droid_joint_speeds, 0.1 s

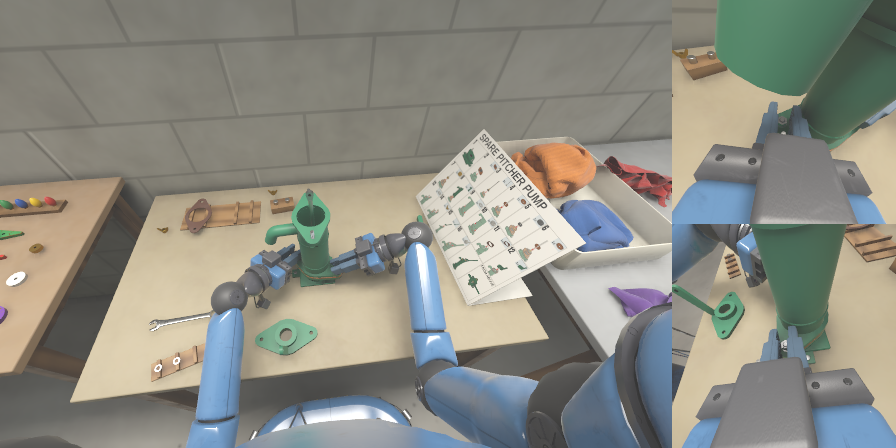R joints 5 8 101 65 -103 -75, 479 -53 74, 0 89 -46, 100 0 0, 14. L joints -4 -8 115 45 -51 -46, 538 58 74, 71 -61 -35, -65 -76 0, 19. Torso joints 515. Base. Camera 105 -9 716, 63 -7 -78, -11 -99 0

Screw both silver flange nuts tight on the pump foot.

[0.00, 0.08, -0.12, 0.06, -0.10, -0.07, 0.90, -0.07, -0.05, 0.02, -0.14, 0.16, 0.11, 0.85, 0.000, 0.000, 0.000, 0.00]
